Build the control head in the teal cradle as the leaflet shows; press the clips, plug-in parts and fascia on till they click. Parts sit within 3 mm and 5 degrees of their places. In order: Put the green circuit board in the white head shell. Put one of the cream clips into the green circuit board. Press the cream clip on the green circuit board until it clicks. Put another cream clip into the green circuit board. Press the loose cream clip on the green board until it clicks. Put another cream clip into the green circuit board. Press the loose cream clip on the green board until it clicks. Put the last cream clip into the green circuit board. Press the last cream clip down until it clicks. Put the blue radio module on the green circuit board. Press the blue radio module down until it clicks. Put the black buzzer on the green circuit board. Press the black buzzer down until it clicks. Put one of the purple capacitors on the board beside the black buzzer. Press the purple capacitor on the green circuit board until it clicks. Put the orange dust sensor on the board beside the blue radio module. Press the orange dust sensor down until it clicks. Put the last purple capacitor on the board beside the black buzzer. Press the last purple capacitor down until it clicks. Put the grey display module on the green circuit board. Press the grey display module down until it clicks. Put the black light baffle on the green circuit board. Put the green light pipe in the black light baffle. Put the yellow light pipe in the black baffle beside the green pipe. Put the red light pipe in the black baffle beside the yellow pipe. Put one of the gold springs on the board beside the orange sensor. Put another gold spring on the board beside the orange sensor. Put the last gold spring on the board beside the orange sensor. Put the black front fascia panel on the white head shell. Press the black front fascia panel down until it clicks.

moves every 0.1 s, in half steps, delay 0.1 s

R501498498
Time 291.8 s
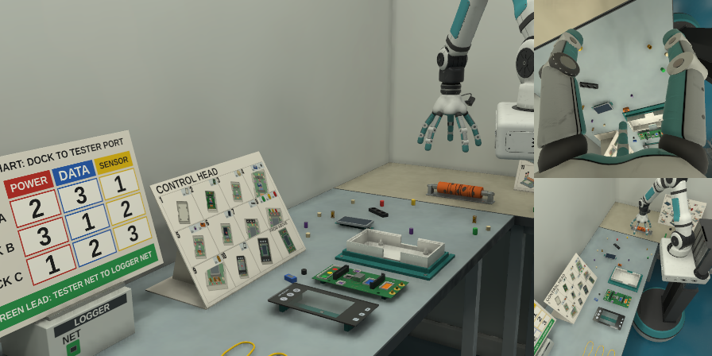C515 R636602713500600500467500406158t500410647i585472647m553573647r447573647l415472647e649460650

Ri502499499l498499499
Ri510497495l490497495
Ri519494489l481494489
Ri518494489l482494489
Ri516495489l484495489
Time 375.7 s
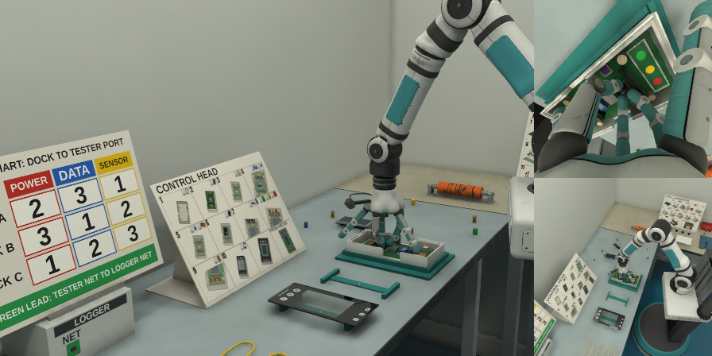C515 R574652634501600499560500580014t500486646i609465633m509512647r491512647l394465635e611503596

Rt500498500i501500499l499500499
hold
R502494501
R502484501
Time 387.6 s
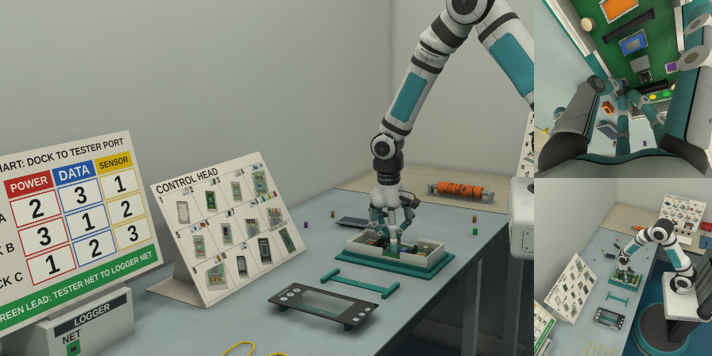C515 R579648641508599511409503542015t500484647i609464632m509513646r491512646l393465634e613501594

Ri503499497l495499496
Rt500503499m499499500r500499500l497499497
R503498499497496501500t500506499m497496500r502497500l498499498
R504498501495494504500
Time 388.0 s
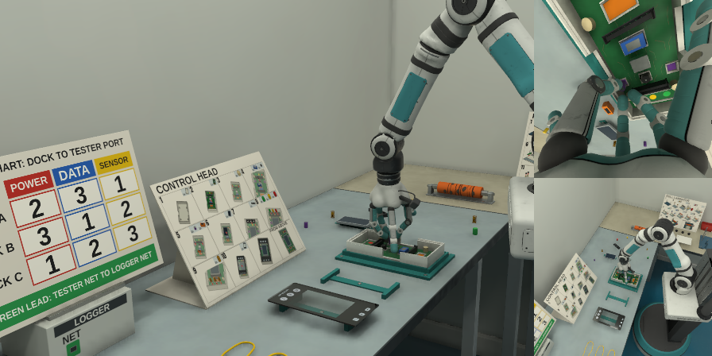C515 R579648641508599510409503541012t500487647i612464630m508512647r491512646l388464630e613501594

R504498501493494507500t500505500m497496500r503497500
R504498501492494504500t500504500m497496500r503496500
R504504501496496502500t500504500m497495500
R503512499499498502500t500504500m495494502r504496500
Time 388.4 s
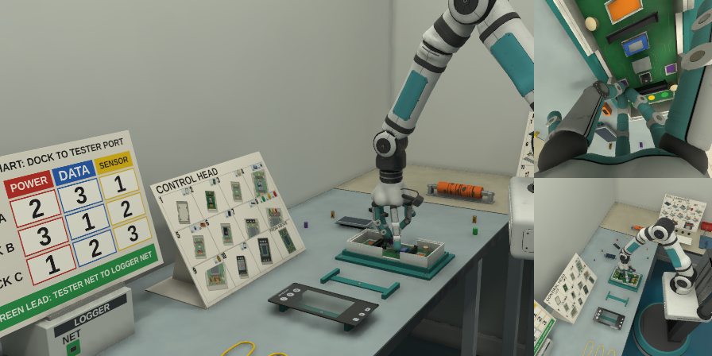C515 R580649641504600506407502537003t500493646i612464629m507508648r493508647l388463629e615501596

R501516498t500503500m495495501r505495502
R504518498t500501499m496497498
Rt500503498i498501502m496498495r503500497l502501502
R508522496i496501504l504501504
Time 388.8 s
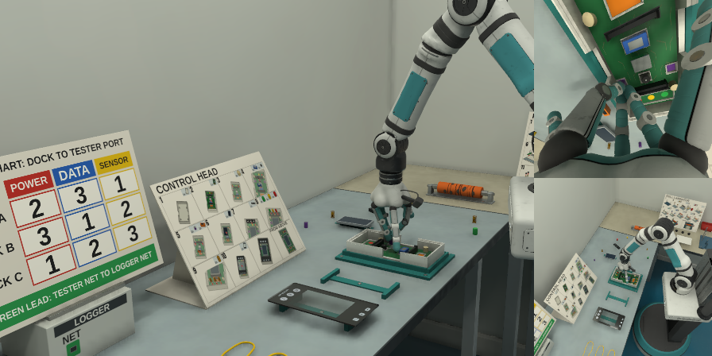C515 R579649642503600507407500536000t500491648i612464630m507503649r495502649l388464630e614501596

Rt500507497i495501504m493497498r502502497l505502504
Ri496501504
R502512497t500504499i499501501m492493497l501500501
R503496499t500496500i501500499m498502500r500504500l498499498
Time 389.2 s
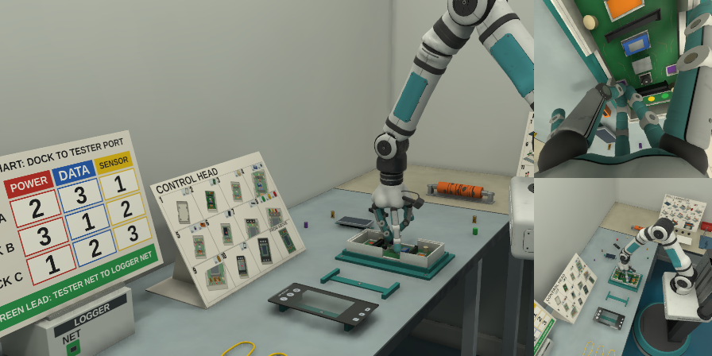C515 R580649641504600507407501536000t500493647i608465634m506504650r493505647l392465634e614501596

R502478501500502500500t500486500i503499497m507514500r492515501l496499497
R502468504502508501500t500476500i505498496m513522497r488520500l497499497
R502470504502518501500m513520498r489518499
R500484507501534503500t500485499m511516498r492511499
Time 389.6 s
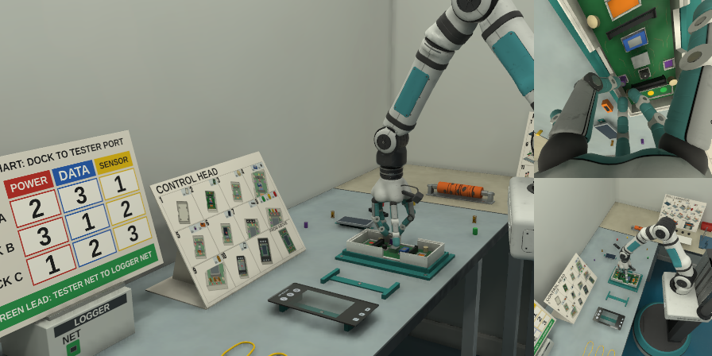C515 R580644642504600507410500543037t500473648i612464630m515520648r484522647l390464632e617499594

R499494512499550504500m505507499r496506500l497499497
R501498516501560506500
R500498517502566504500t500499500
R500498517501568506500l497499497
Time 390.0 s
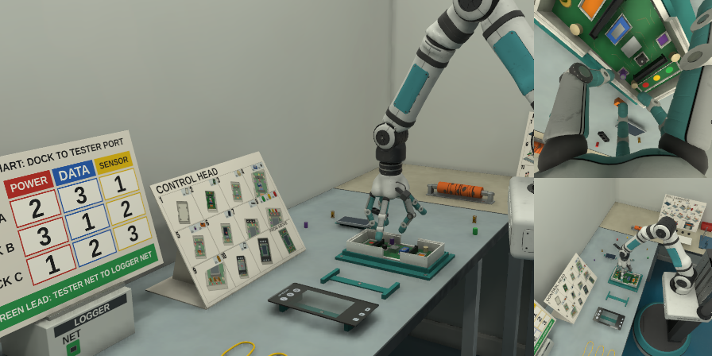C515 R579644645503600506436498577052t500466647i612463629m519527647r480527647l390464631e617499595

R499498519501568506500
R501498520499568504500
R500500517501568503500
R500500517501568503500
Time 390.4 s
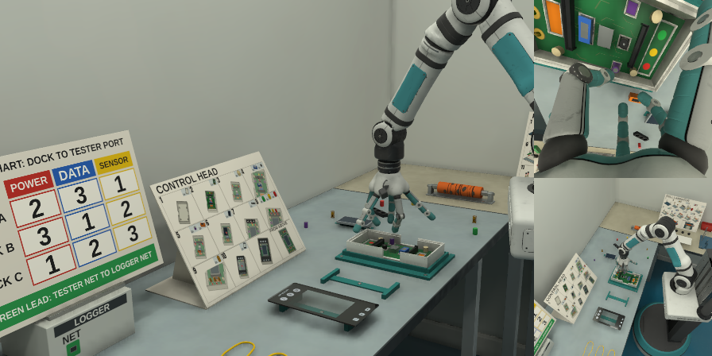C515 R579644649503600505483496599052t500466647i612463629m520527647r480527647l389464631e617501598

R500498517501566506500
R500498517501566506500
R500498517501568503500
R500500517501568503500
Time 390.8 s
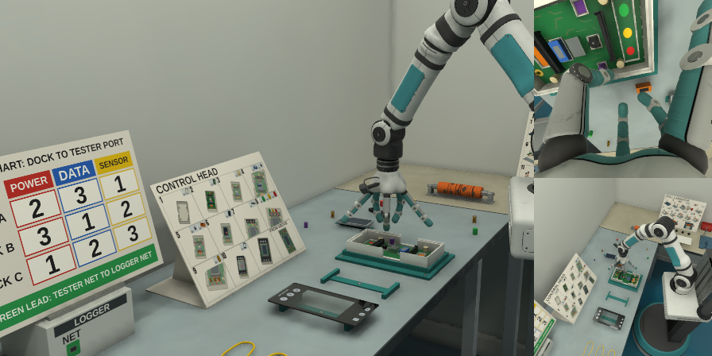C515 R579644653502600504535496594052t500466647i612463629m520527647r480527647l389464631e617502600

R499500519501568503500
R500498517501568503500
R500498517501568503500
R500498517501568503500
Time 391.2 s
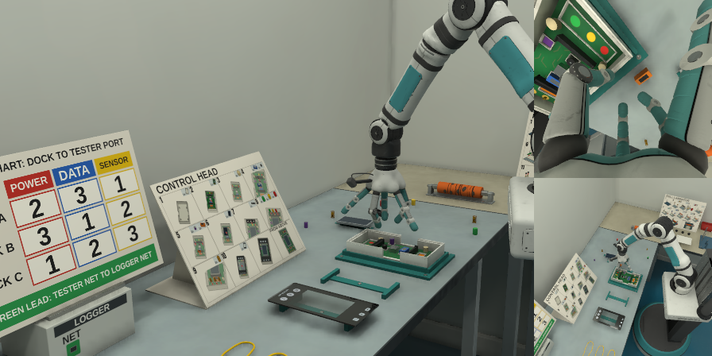C515 R578644657502600503577497564052t500466647i612463629m520527647r480527647l389464631e617504602

R499498516501566503500
R498498518501566503500
R500498517499568502500
R500498517499568502500
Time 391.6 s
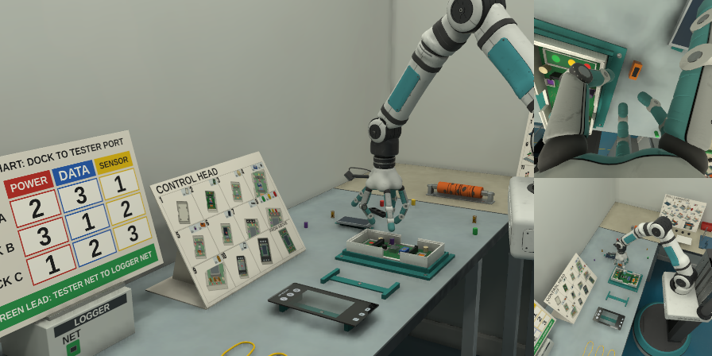C515 R578644661501600501598498518052t500466647i612463629m520527647r480527647l389464631e617506604

R500500517501568503500
R500506517501568503500
R500514517499566502500
R500524514499558502500
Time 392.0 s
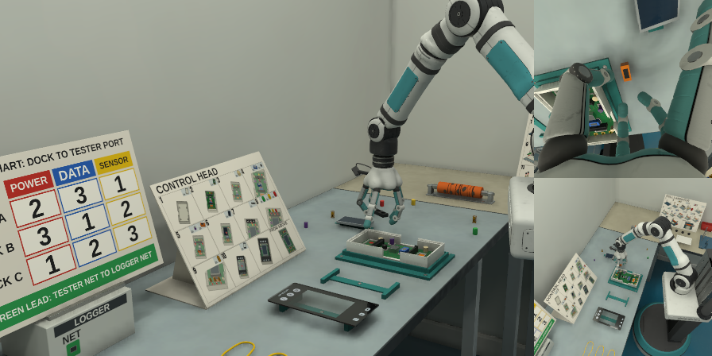C515 R578646665500600500594500466052t500466647i612463629m520527647r480527647l389464631e616508608

R500530510500548500500
R501524506500532500500
R501514503502518501500
hold
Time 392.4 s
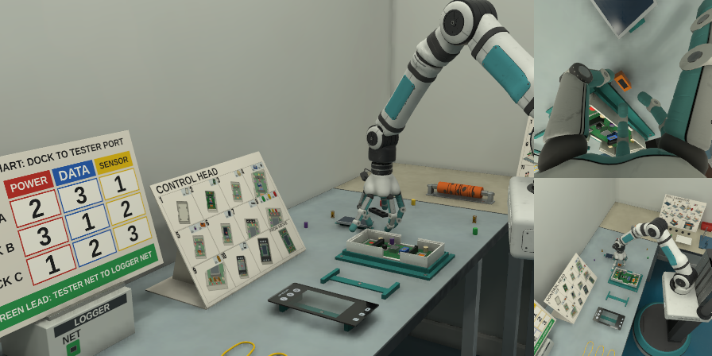C515 R577651667500600500582500443052t500466647i612463629m520527647r480527647l389464631e615512611

R501500498
R501498498500500500500
hold
R501500498t500502500m498498500r501498500l498499498
R501506498t500505500m497495500r503496500
R503512499t500505500m497495500r503496500
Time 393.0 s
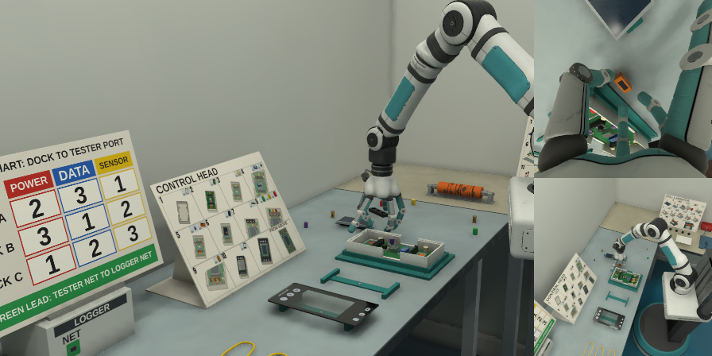C515 R577652667500600500582500442050t500467647i612463629m519526647r481527647l389464631e614513611

R502516501t500505500m497495500r503496500l499500499
R500518500t500505500m496495500r503496500
R501514498t500505500m496495500r503496500
R501506498t500505500m496495499r503496500
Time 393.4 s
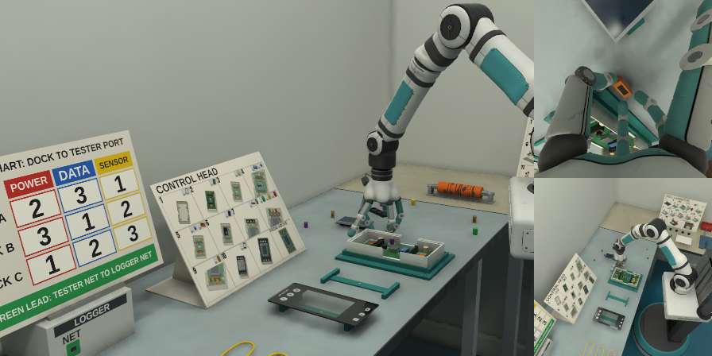C515 R577656667500600500582500442037t500474647i612463629m515520647r484522647l389464631e613515613

Rt500505500m496495499r503495500
R501500498t500501499m498498499r501498499
Rt500502498i498501502m498498498r502498498l500500499
Ri496501504l501500501
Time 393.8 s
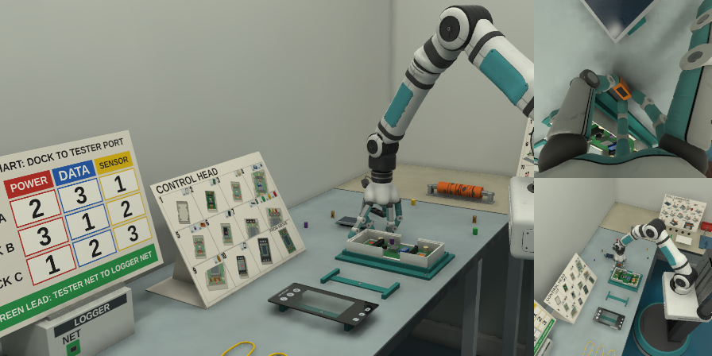C515 R577656667500600500582500442032t500476647i612463630m513518647r485520647l390464632e613515613

Rm499498499r502499499
hold
hold
Rl501500500
R503494499
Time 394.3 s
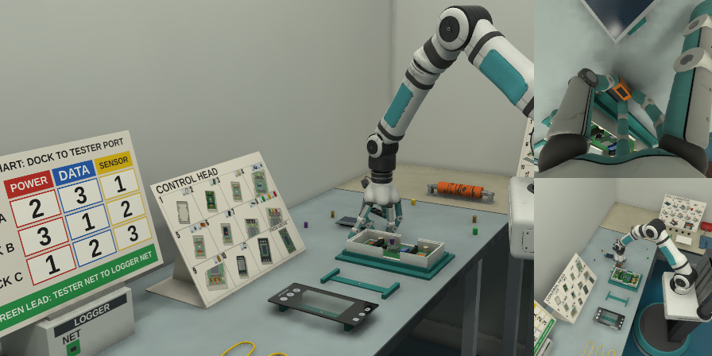C515 R577656667500600500582500442032t500476646i609464633m514518647r485520647l390464632e613515613

R503486499
R503470499m498499499l502501502
R505450496500498500500
R515442489500486500500
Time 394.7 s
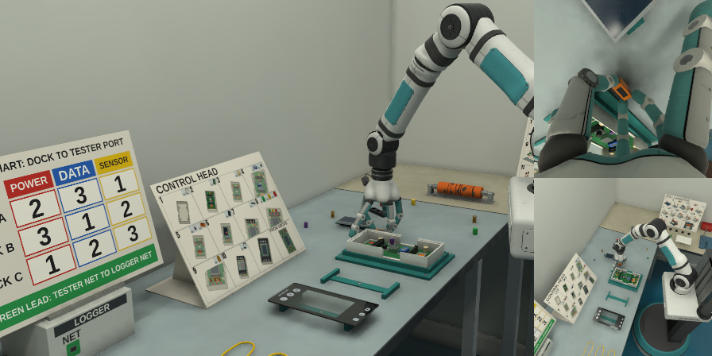C515 R578652668500600500582500442032t500476646i608464633m514518647r485520647l392465634e615511610

R530444477502470501500
R546456461503454499500
R559474443504436501500
R560490430504426501500
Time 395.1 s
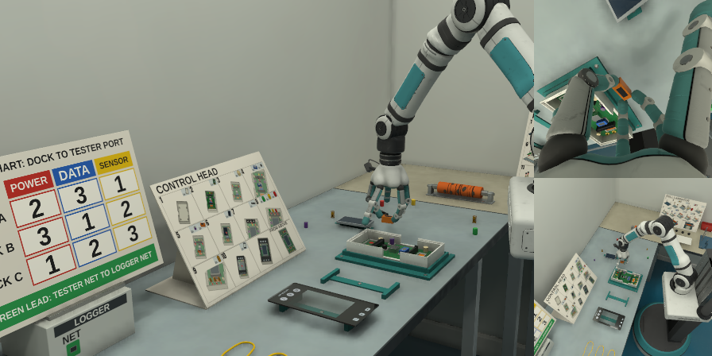C515 R585641661500600502594501467032t500476646i608464633m513518647r485520647l394466635e622501602

R554496421506422499500
R542498415504420498500
R528498410504420498500
R516502406507422497500
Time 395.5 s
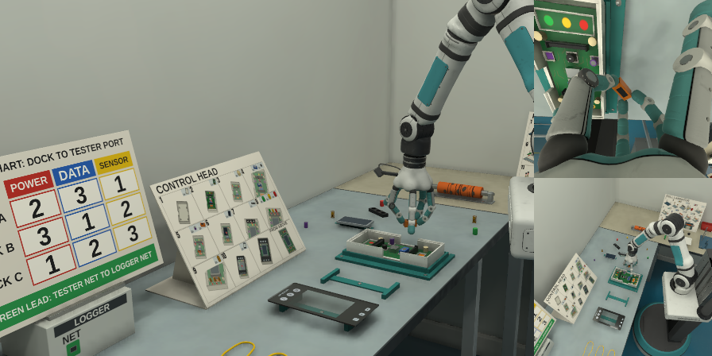C515 R596641644498600505597501526032t500476646i608464633m513518647r485520647l394466635e628493591

R503506405507422497500
R492512412505428496500
R488522429505442496500
R491524450502460497500
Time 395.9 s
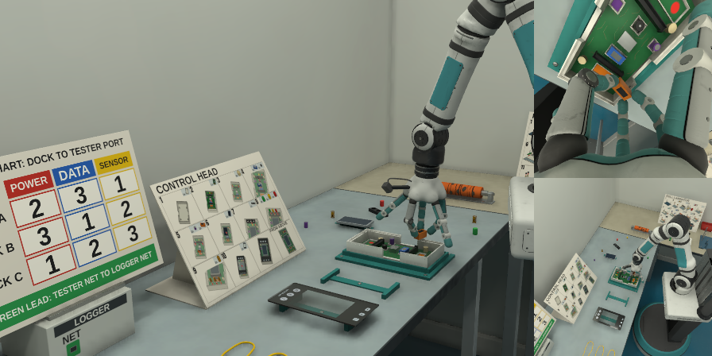C515 R595643624496600509568496574032t500476646i608464633m513518647r485520647l394466635e627490583

R494518474501478498500
R497510491500492500500
R499504497499498502500
hold
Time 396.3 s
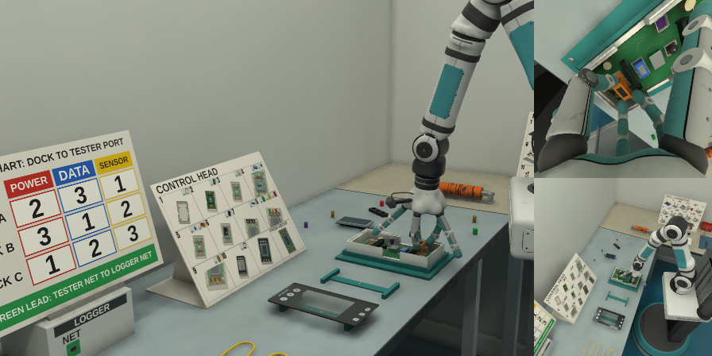C515 R594647619496599510556494583032t500476646i608464633m513518647r485520647l394466635e624491584

R503498499
hold
R503502499
R503506499500502500500
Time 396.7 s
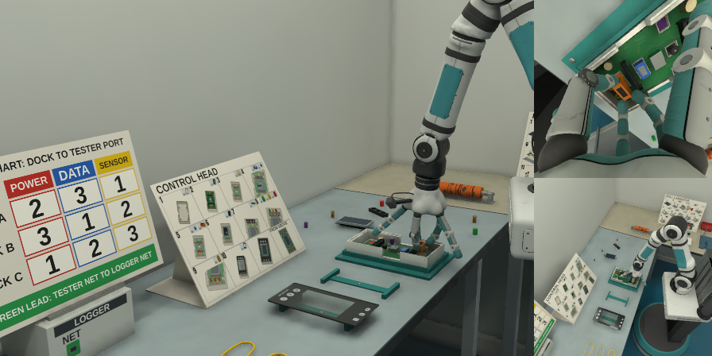C515 R594647619495599509556495583032t500476646i608464633m513518647r485520647l394466635e624491584

R503510499
R500510500500502500500
R500510500t500501500m497499499r502497499
R502508501
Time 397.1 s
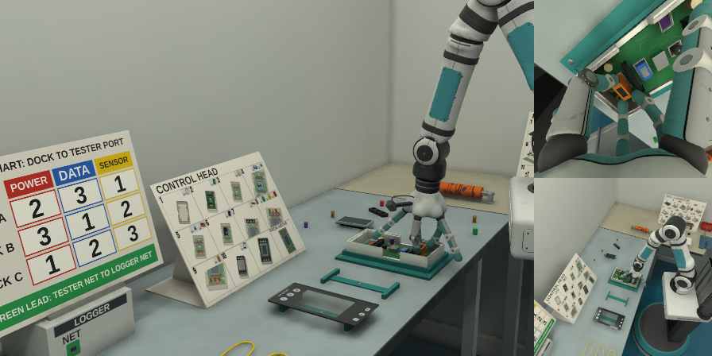C515 R594649619496599509557495582032t500476646i608464633m513518647r485520647l394466635e623492586

R503506499
hold
R501502498
hold
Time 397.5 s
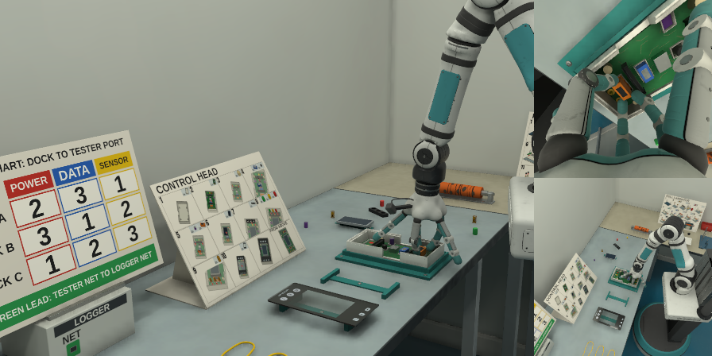C515 R594650619496599509557495582032t500475647i608464633m513518647r485520647l394466635e622493587

hold
R502498501
hold
hold
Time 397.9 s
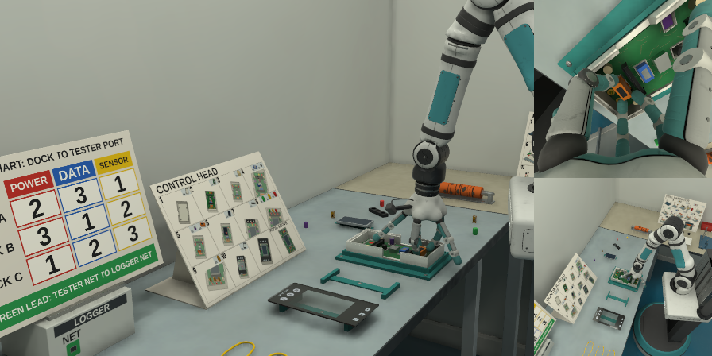C515 R594650619496599509557495582032t500475647i608464633m513518647r485520647l394466635e622493587

Rm499499500r501499500
Rt500501500m500499500r501500500
Rt500499500m500501500r500501500
Rm501501500r500501500
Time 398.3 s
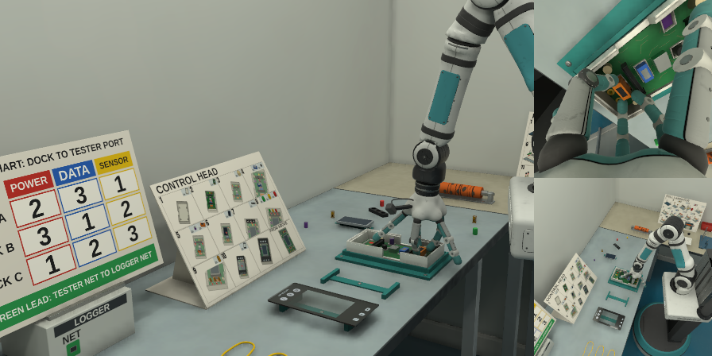C515 R594650619496599509557495582032t500475647i608464633m513518647r485520647l394466635e622493587

Rt500498500m501502500r499501500
Rt500498500
Rm502503500r499501500
hold
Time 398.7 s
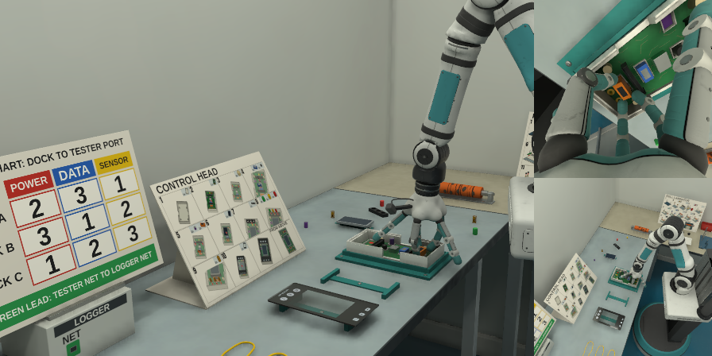C515 R594650619496599509557495582035t500473647i608464633m513519647r484521647l394466635e622493587

hold
hold
R500494500
R501484498
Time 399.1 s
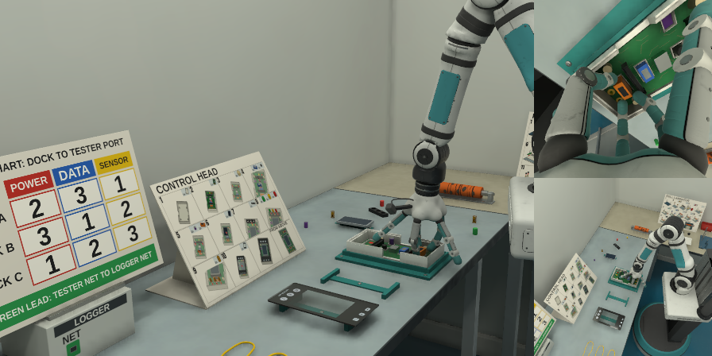C515 R594650619496599509557495582038t500473647i608464633m514521646r483522647l394466635e622493586

R503482499i501500499m501501500l498499499
R503490499i503499498r500500499l496499497
Ri504499497r501500499l495499496
Rl496499496
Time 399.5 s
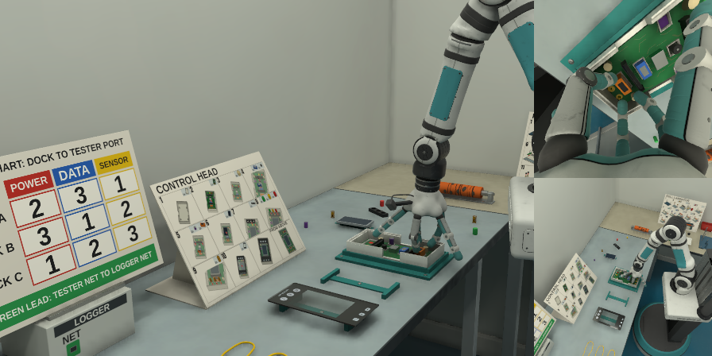C515 R594648619496599509557495582038t500473647i610464632m515522647r483522647l391465633e624491585

Ri502500498
R500498500498500499500t500504500m498497500r502498500
R500498500495500497500t500506500m498496500r503496500l497499497
R502498501492502497500m498496500
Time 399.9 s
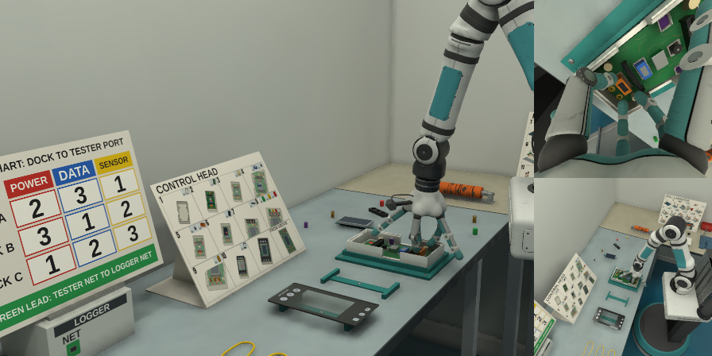C515 R594648619497600508557495582035t500475647i612464630m515521647r485521646l391465633e623492585

R501500503492502497500t500506500m497496500r503496500
R500500500492502497500t500505500m497496500r503496500
R500498500492502497500t500506500m497496500r503496500
R500498500492502497500t500506500m497495500r503496500
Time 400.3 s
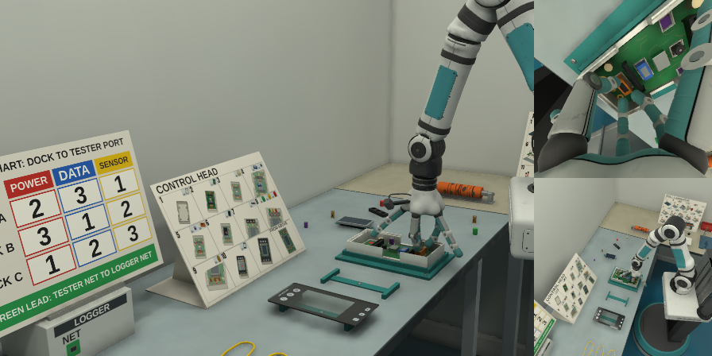C515 R594648619499600502558499581023t500482647i612464629m512516647r488516647l390465632e623492586

Rt500506500m497495500r503496500
R500504500t500506500m497495500r503496500
R503510499t500506500m496495500r503496500
R503512499t500506500m496495500r503495500
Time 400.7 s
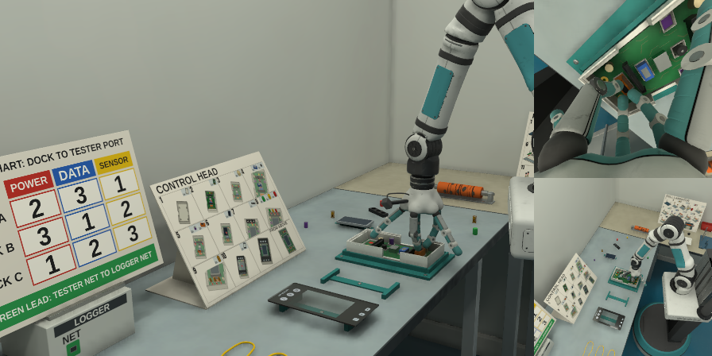C515 R594648619500600500559500581010t500489647i612464629m508511647r491512647l390465632e622493588

R503516499t500506500m496495500r503496500
R503518499m496494501r504495499
R502518497m496495501r505495501
Rt500502499r506495501
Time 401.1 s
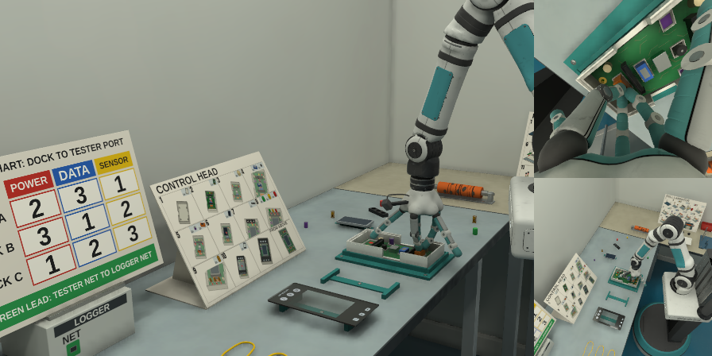C515 R594649620500600501559500581000t500494648i612464629m505506648r492507648l390465632e622493588

Rt500504497i499500501m497497499r504499497l498499498
Rt500505497i498500502m496498499r503500497l499499499
Ri497501503m496498499
R503512492
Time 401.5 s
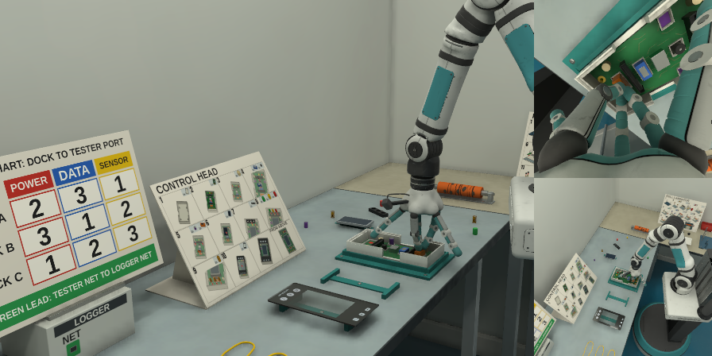C515 R594648620500600501559499581000t500493648i612464630m503504649r491506648l390464632e622493588

R505492496498500499500t500499498i499500500m502503500r502503498l499500499
R502472501500498500500t500490499i502499498m506510499r498509499l498500498
R490460508500494500500t500487499i503499497m505509496r495511499
R475464512500486500500t500488500m508512500l496499496
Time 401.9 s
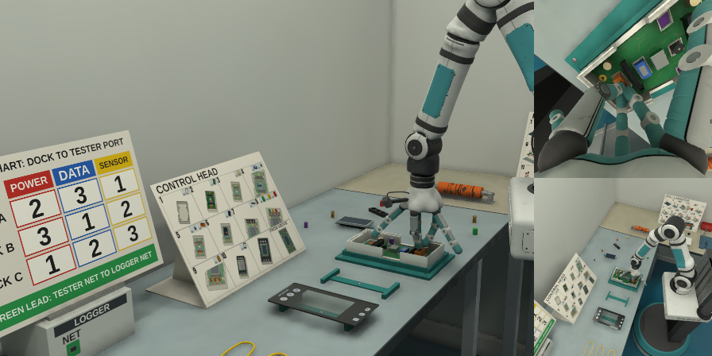C515 R594645620500600501558499582008t500487647i611464631m506508648r491511647l390464632e625491584

R446480521499470502500m506508499l496499496
R421492533497458501500
R401500541498450499500
R396500542500448500500l496498496
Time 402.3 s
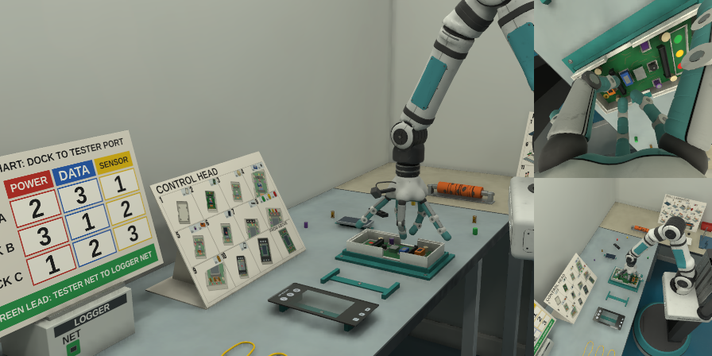C515 R580641626500600500536500593027t500478647i612464629m512517647r487517646l390465632e618494587

R406500537500452500500
R426498529499462502500l497499497
R455498520499474502500l500500499
R478498511501486503500
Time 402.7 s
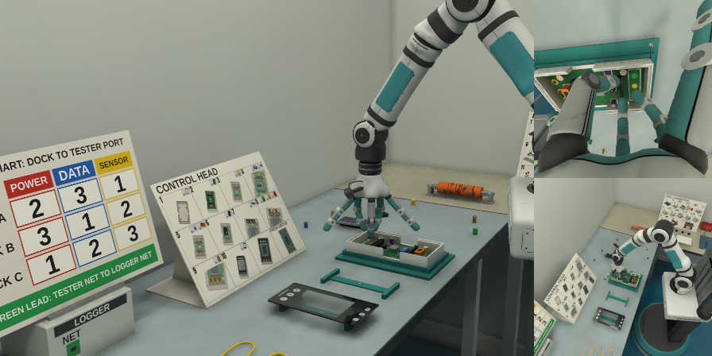C515 R561641633501600500503500600028t500478647i612463629m513517646r487517647l387463629e610501591

Rl499499499
R500498500l498499498
R501498498500500500500
Rl498500498
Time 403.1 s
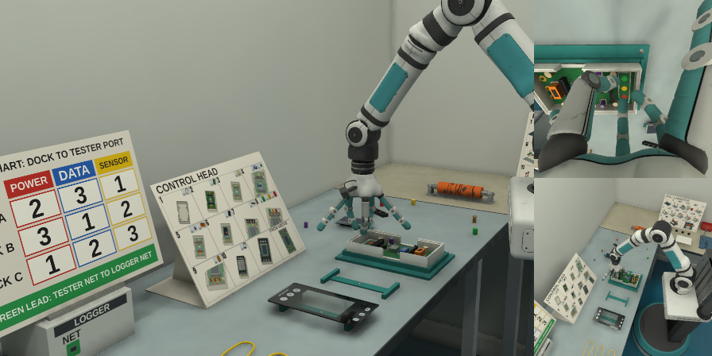C515 R559641634500600500499500600028t500478647i612463629m513517646r487517647l389463630e609501591

Rl499500499
B500498500
B499490500
B497477500
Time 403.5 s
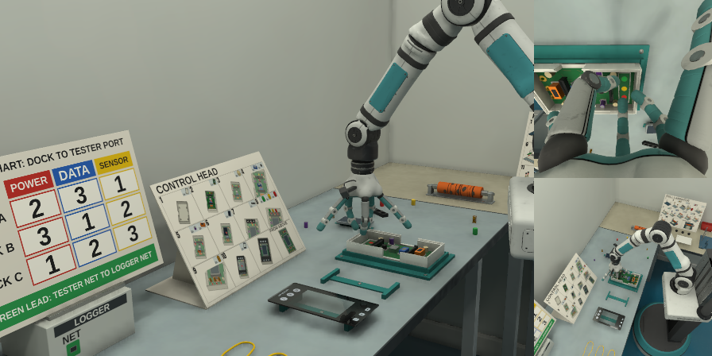C515 R559641634500600500499500600028t500478647i612463629m513517646r487517647l387463629e610501592

B495464501
B494453501
B493447501
B493445501
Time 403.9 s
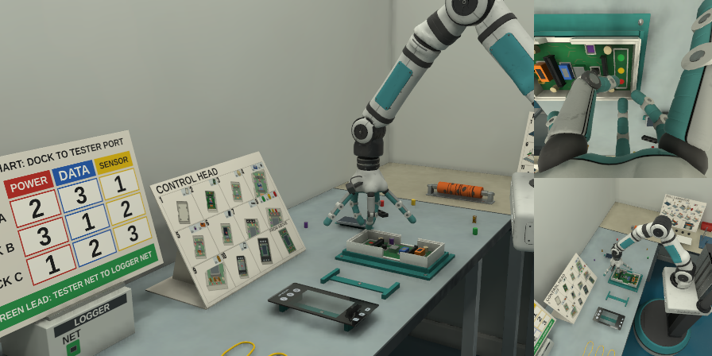C515 R567641650500600500499500600028t500478647i612463629m513517646r487517647l387463629e619501610

B493447501
B494453501
B495463500
R500498497 B497476500
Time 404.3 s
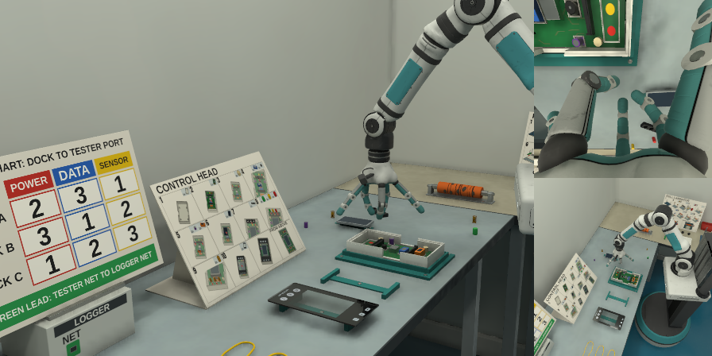C515 R577641670500600500499500600028t500478647i612463629m513517646r487517647l387463629e628501628

B499489500
hold
hold
hold
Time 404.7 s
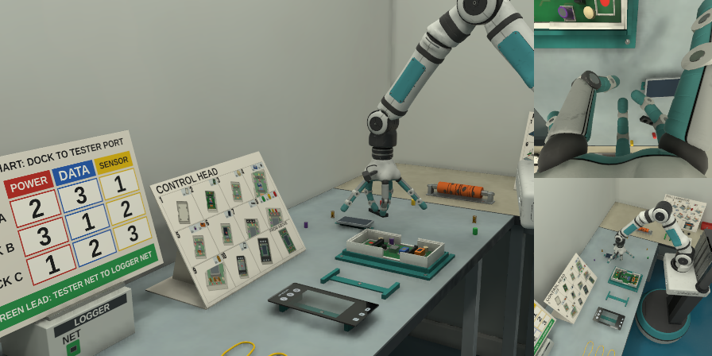C515 R578641673500600500499500600028t500478647i612463629m513517646r487517647l387463629e629501630

hold
hold
hold
hold
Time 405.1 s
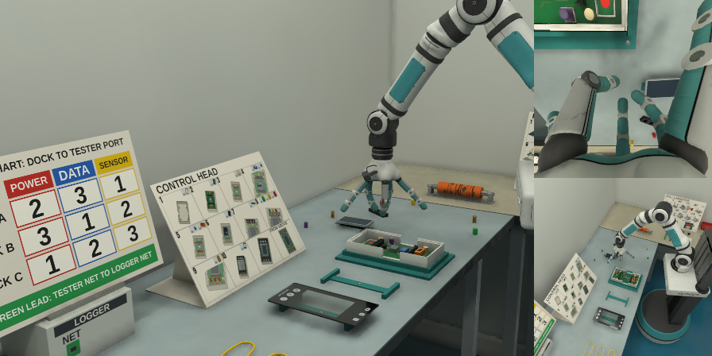C515 R579641673500600500499500600028t500478647i612463629m513517646r487517647l387463629e629501630

R489498505
R475498512
R448500522
R422500536
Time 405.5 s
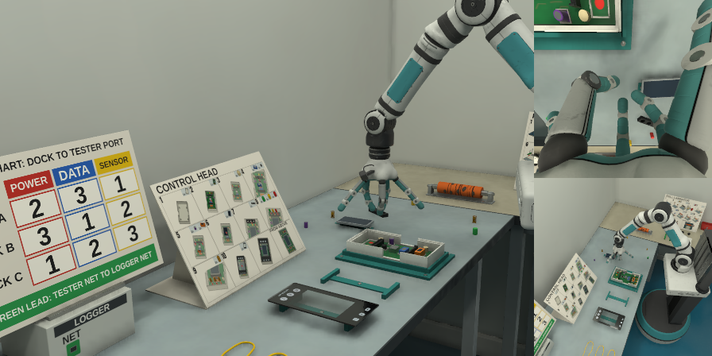C515 R574641675500600500499500600028t500478647i612463629m513517646r487517647l387463629e626504632

R398500546
R384504551
R384514551
R388524549
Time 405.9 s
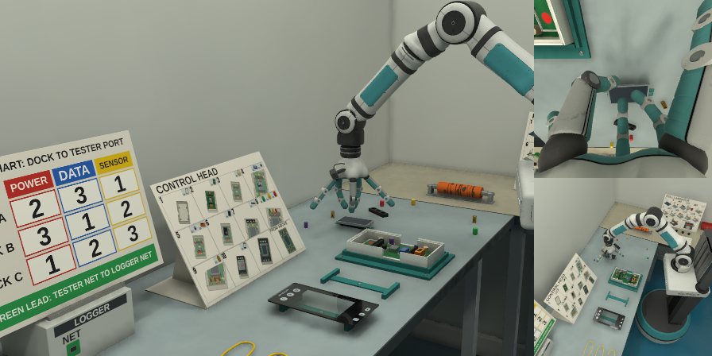C515 R551642685501600499499501600028t500478647i612463629m513517646r487517647l387463629e613519638

R400532545
R414538540
R440532527
R465518515
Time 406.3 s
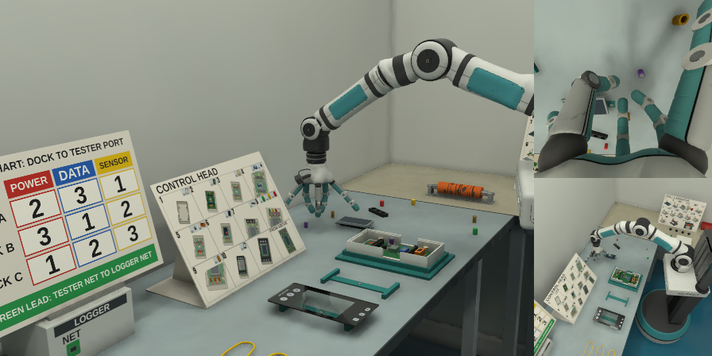C515 R530650695501600499499501600028t500478647i612463629m513517646r487517647l387463629e603542643

R485506507
hold
hold
R497504498t500502500m499499500r501499500
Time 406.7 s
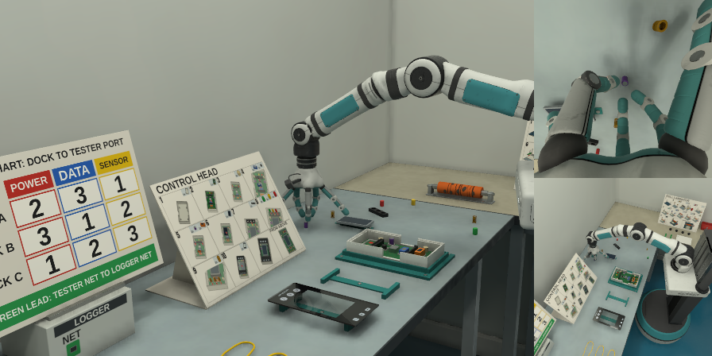C515 R527651696500600500499500600028t500478647i612463629m513517646r487517647l387463629e602545643

R493512495t500505500m497497500r503497500
R495518497t500506500m497496500r503496500
R498520499t500506500m497496500r503496500
R501514498t500506500m497496500r503496500
